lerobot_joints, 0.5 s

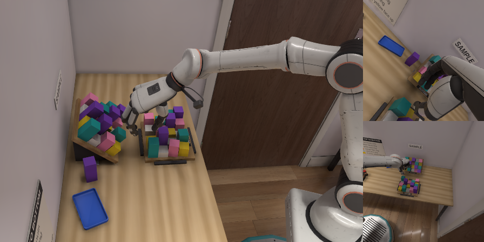R joints 20 22 96 29 42 -88, 709 -136 147, 9 -13 -99, 88 47 2, 46, tips 21 33 177, 34 100 178, 9 101 178, -14 57 93, -30 55 84. Torso joints 457. Base. Camera 511 641 892, 8 -75 -66, -97 -20 12
{"j1.pos": 19.7, "j2.pos": 21.8, "j3.pos": 95.8, "j4.pos": 28.7, "j5.pos": 41.9, "j6.pos": -88.4, "grip.pos": 34, "thumb_x.pos": 21.3, "thumb_y.pos": 32.7, "thumb_z.pos": 176.8, "index_x.pos": 33.9, "index_y.pos": 100.1, "index_z.pos": 178.1, "middle_x.pos": 8.6, "middle_y.pos": 100.6, "middle_z.pos": 178.3, "ring_x.pos": -13.7, "ring_y.pos": 56.9, "ring_z.pos": 93.3, "little_x.pos": -30.3, "little_y.pos": 55.4, "little_z.pos": 84.4, "t1.pos": 456.9, "forward.pos": 0.0, "left.pos": 0.0, "turn_left.pos": 0.0}

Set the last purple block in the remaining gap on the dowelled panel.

{"j1.pos": 8.0, "j2.pos": 27.8, "j3.pos": 88.0, "j4.pos": 23.6, "j5.pos": 34.2, "j6.pos": -78.4, "grip.pos": 34, "thumb_x.pos": 21.2, "thumb_y.pos": 32.6, "thumb_z.pos": 176.8, "index_x.pos": 33.9, "index_y.pos": 100.6, "index_z.pos": 178.1, "middle_x.pos": 8.5, "middle_y.pos": 100.6, "middle_z.pos": 178.2, "ring_x.pos": -13.8, "ring_y.pos": 56.9, "ring_z.pos": 93.1, "little_x.pos": -30.1, "little_y.pos": 55.1, "little_z.pos": 83.9, "t1.pos": 456.9, "forward.pos": 0.1, "left.pos": -0.2, "turn_left.pos": 0.0}
